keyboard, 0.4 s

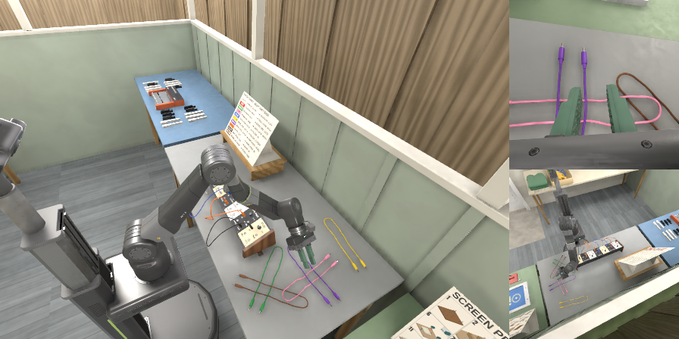R 235 899 498, 34 66 -67, -80 -17 -58, 26. Base. Camera 1012, 2 65 76, 100 -2 0

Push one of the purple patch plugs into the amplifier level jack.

> d36 f42 s50 i6 l5
